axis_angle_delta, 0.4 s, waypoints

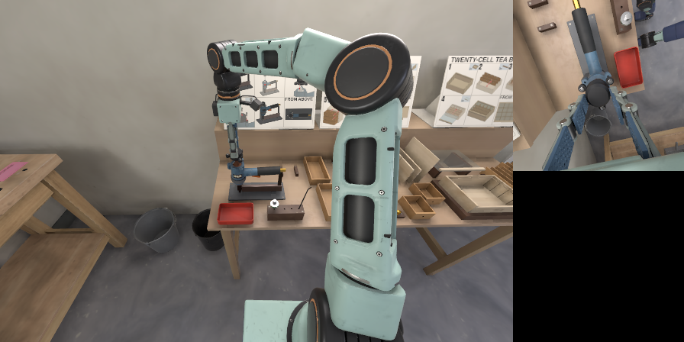R 526 223 1077, 0 0 -100, -100 -4 0, 43. Base. Camera 2 136 1472, 72 1 -70, 2 -100 0

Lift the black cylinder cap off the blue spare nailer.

position: 9.2 0.4 -0.5; rotation: -0.53 0.76 0.36 0.1; gripper: 3.4
base: 0.0 0.0 0.0
